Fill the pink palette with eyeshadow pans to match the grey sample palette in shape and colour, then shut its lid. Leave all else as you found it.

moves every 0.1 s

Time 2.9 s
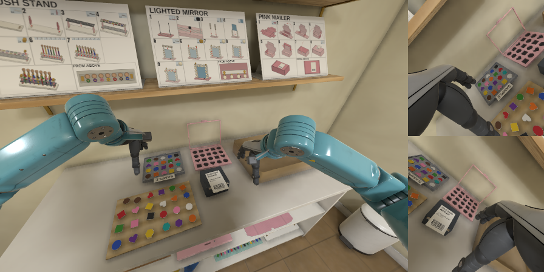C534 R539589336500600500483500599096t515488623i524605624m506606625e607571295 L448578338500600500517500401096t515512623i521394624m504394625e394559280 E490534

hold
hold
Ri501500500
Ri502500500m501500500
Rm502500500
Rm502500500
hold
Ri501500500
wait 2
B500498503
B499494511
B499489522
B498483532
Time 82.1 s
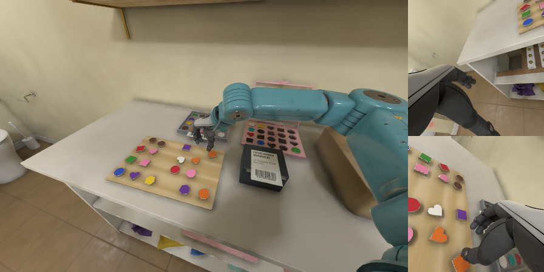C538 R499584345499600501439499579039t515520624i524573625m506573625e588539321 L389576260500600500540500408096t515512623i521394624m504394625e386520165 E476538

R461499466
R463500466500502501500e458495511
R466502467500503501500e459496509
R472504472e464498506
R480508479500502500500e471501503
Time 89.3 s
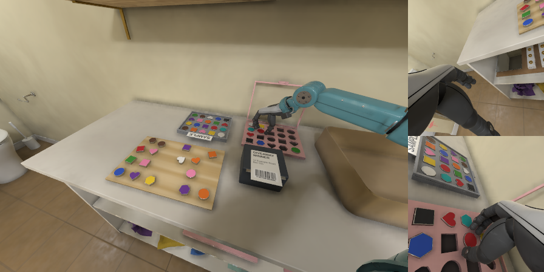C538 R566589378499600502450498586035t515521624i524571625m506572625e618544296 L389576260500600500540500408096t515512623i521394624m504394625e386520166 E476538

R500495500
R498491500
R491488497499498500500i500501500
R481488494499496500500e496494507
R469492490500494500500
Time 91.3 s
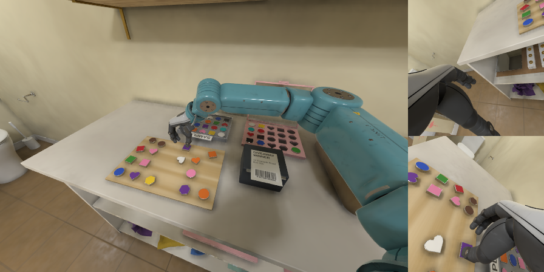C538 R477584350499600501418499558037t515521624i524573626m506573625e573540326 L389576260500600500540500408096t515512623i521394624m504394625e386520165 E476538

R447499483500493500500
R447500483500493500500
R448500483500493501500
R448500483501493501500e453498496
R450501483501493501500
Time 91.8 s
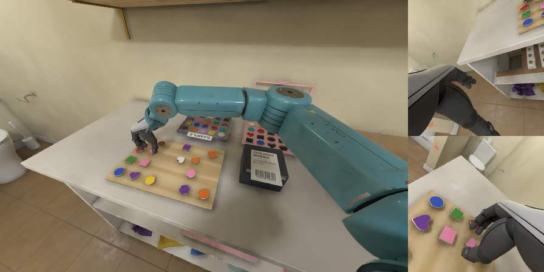C538 R452584342499600500412499548037t515521624i524573626m506573625e547539327 L389576260500600500540500408096t515512623i521394624m504394625e386520166 E476538

R455503485500494500500
R465506489500494500500
R475507492500495501500
R487505496500497501500
R496502499
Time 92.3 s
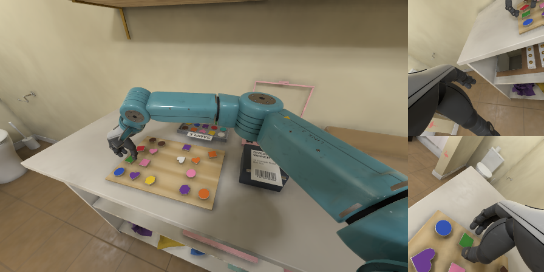C538 R435586337499600500408499539037t515521624i524573626m506573625e531541323 L389576260500600500540500408096t515512623i521394624m504394625e386520165 E476538

hold
hold
R500505500
R500509499500499500500
R500510499
R500508500
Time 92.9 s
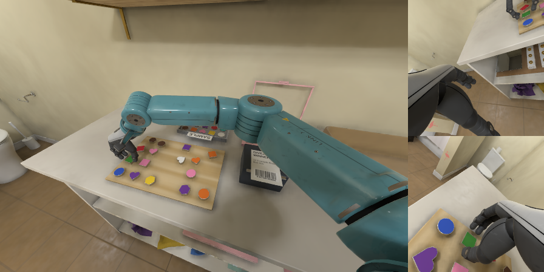C538 R435589336498600500408498539037t515521624i524573626m506573625e531543323 L389576260500600500540500408096t515512623i521394624m504394625e386520165 E476538

R500506500
hold
R500501500
Rt501503500i500497500m500498500
Rt501505500i500491500m500492500
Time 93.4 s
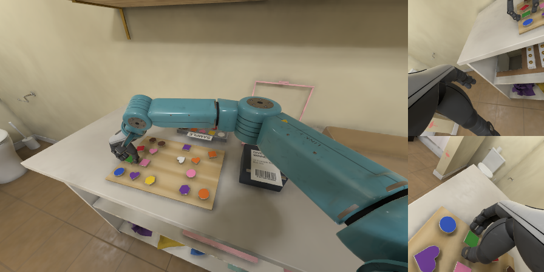C538 R435591336498600500408498538036t515521624i524573626m506572625e531544323 L389576260500600500540500408096t515512623i521394624m504394625e386520165 E476538

Ri500494500m500490500
Rt500505500i500494500m500495500
Rt500501500i500499500m500501500
Rt500505499i499497499m500500499
Rm500498499
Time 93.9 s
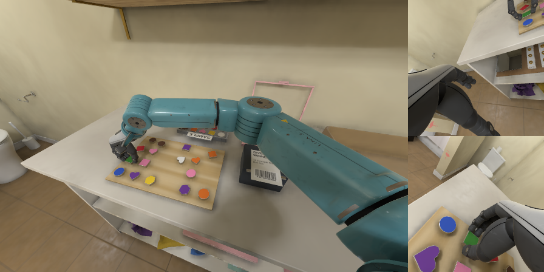C538 R435591336499600500408499538027t515525625i524566626m506567625e531544323 L389576260500600500540500408096t515512623i521394624m504394625e386520165 E476538

Rt500506499i499496499m500496499
hold
R500499500
R500498500
R500494500t501506499
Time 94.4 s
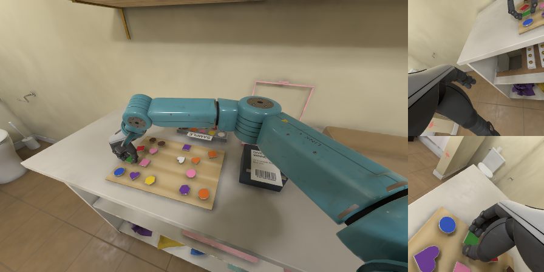C538 R435590336499600500408499538025t515525625i524565625m507566625e531544323 L389576260500600500540500408096t515512623i521394624m504394625e386520165 E476538

R501491501
R508488502e509491503
R518487505e518490506
R531489508500499500500e531493509
R540492511e540497509
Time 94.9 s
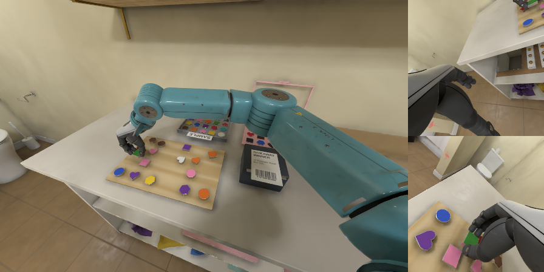C538 R445584339498600501407498538025t515525625i524565625m507565625e539540325 L389576260500600500540500408096t515512623i521394624m504394625e386520165 E476538

R547496512e546500508
R550498513e550501505
R552500513e551502502
R552500513e549502499
R551501513500499499500e547503496
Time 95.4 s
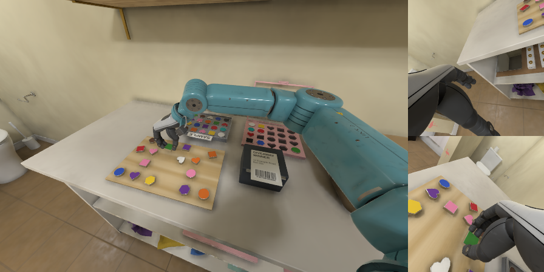C538 R472584345498600501407498537025t515525625i524565625m507565625e564541327 L389576260500600500540500408096t515512623i521394624m504394625e386520165 E476538

R551501514e545503493
R551500513e546503489
R552499513e545502486
R551499514499499500500e542502484
R551501514e538503483
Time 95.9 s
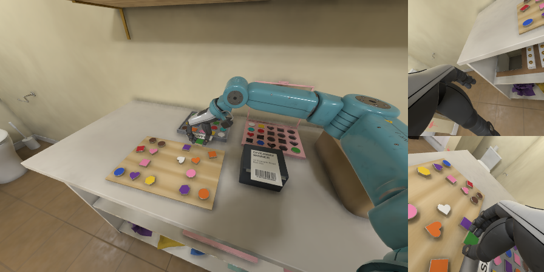C538 R499584353498600501407498536025t515525625i524565625m507565625e588542321 L389576260500600500540500408096t515512623i521394624m504394625e386520165 E476538

R551501513e536502481
R552500513
R552499514
R551500514
R551501513500499499500
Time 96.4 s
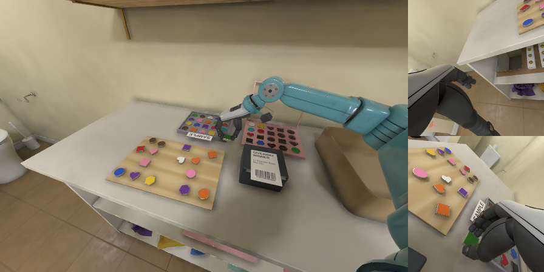C538 R526584359498600501407498536025t515525625i524565625m507565625e605544310 L389576260500600500540500408096t515512623i521394624m504394625e386520166 E476538

R551500513
R551500513
R551500514
R549502513
R544504511500499500500
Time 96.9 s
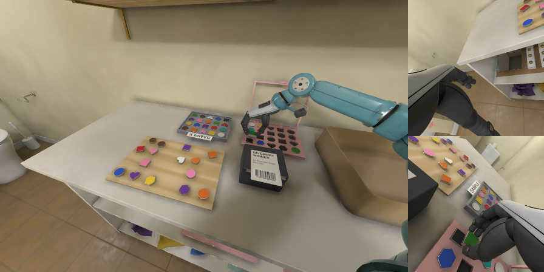C538 R553584366498600501406498535025t515525625i524565625m507565625e615544301 L389576260500600500540500408096t515512623i521394624m504394625e386520166 E476538

R535507509t500506499i500498500
R524509507
R513507504
hold
hold
hold
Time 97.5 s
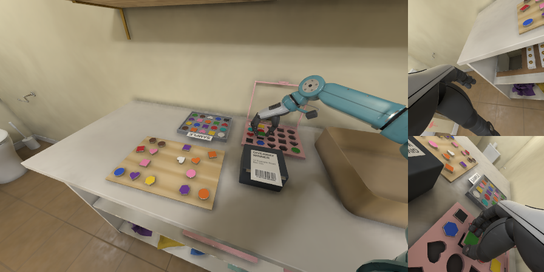C538 R562587368498600501406498534025t515525625i524566626m507566625e617545299 L389576260500600500540500408096t515512623i521394624m504394625e386520166 E476538

hold
R499502499
R499504499
R500505499
R500505500t500505499m500498500
R500503500t500502500i500499500m500499500
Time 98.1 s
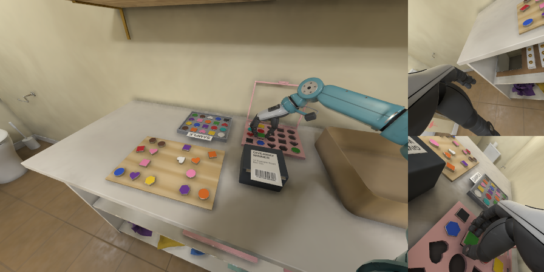C538 R562589368498600501406498534025t515525625i524566626m507566625e617545299 L389576260500600500540500408096t515512623i521394624m504394625e386520166 E476538

Rt500499500i500501500m500501500
Rt500498500i500501500
Rt500498500i500502500m500502500
Rt500498500i500503500m500503500
Rt500497500i500506500m500505500
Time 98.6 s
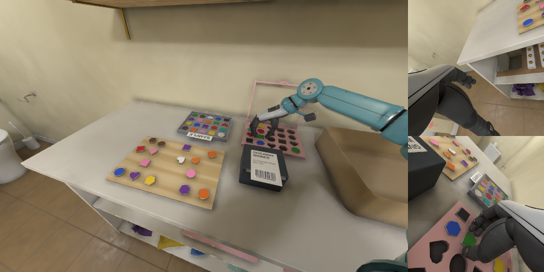C538 R562589368498600501406498534030t515523625i524568626m507568626e617545299 L389576260500600500540500408096t515512623i521394624m504394625e386520166 E476538

Rt500499500i500504500
hold
hold
R500499500
R500496500
R499491499
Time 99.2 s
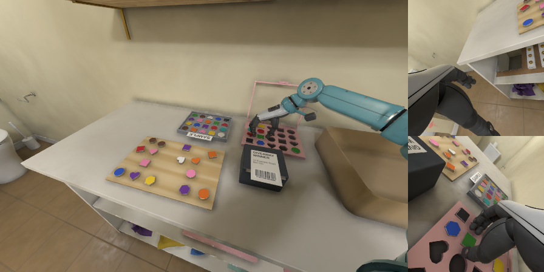C538 R562589368498600501406498534035t515521625i524572626m507572625e617545299 L389576260500600500540500408096t515512623i521394624m504394625e386520166 E476538

R495487497
R490484494500499500500
R483477490
R477470487500498500500
R472464485500498500500e495489507
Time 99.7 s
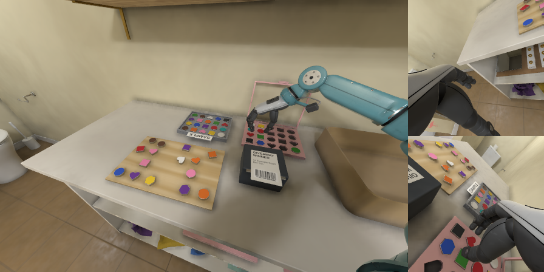C538 R555578364498600501406498533035t515521625i524572626m507572625e616543299 L389576260500600500540500408096t515512623i521394624m504394625e386520166 E476538

R469463484500498500500e492489509
R465468482500498500500
R461477481
R456488481499498500500
R453496481
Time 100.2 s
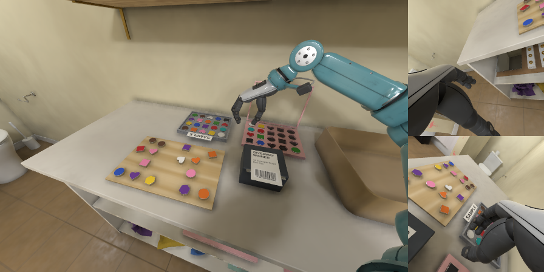C538 R538564356499600501405499530035t515521625i524572626m507572625e610539306 L389576260500600500540500408096t515512623i521394624m504394625e386520166 E476538

R451500482500498501500
R451501483500498501500e476494519
R451502484500498500500e474493519
R451505485500498500500e472496519
R454515486500498501500e473501517
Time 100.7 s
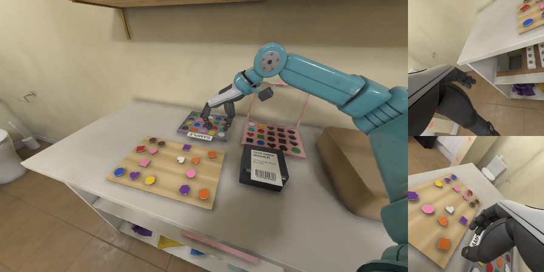C538 R509564346499600500404499526035t515521625i524572626m507572625e597537316 L389576260500600500540500408096t515512623i521394624m504394625e386520165 E476538

R458525487500498501500e473505515
R461530488500498501500e475508513
R462532488500498500500
R464531488500498500500
R467528489
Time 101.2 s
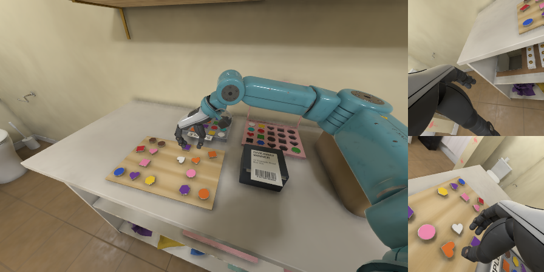C538 R488579339499600500403499523035t515521625i524572626m507572625e583541323 L389576260500600500540500408096t515512623i521394624m504394625e386520165 E476538

R475522491501499501500
R482515493501499501500
R491508496
R497503499500499500500
hold
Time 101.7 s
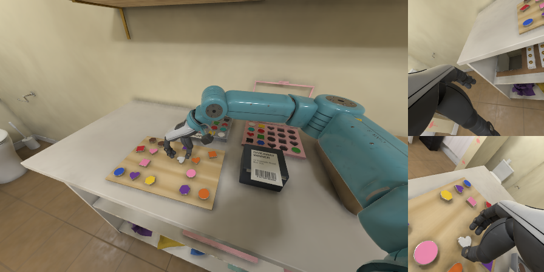C538 R480587337498600501402498521035t515521625i524572626m507572625e576544325 L389576260500600500540500408096t515512623i521394624m504394625e386520165 E476538

hold
R501504500
R501508500
R501510500
R500508500500501500500
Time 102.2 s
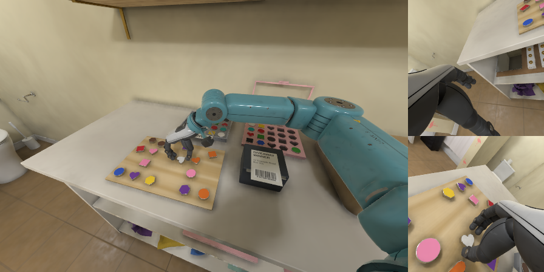C538 R480589336499600500402498521035t515521625i524572626m507572625e576545325 L389576260500600500540500408096t515512623i521394624m504394625e386520165 E476538

R500505500
R500503500t500505500i500495500m500497500
Rt500507500i500493500m500491500
Rt500507500i500493500m500495500
Rt500507499i500493499m500494499
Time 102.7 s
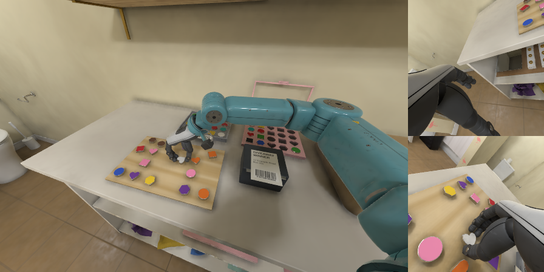C538 R480591337499600501402498522025t515526625i524566626m507566626e577546325 L389576260500600500540500408096t515512623i521394624m504394625e386520165 E476538

Rt500502499i500497499m500499499
Rt501506498i499497499m500497499
Rt501507498
hold
Rt500506499
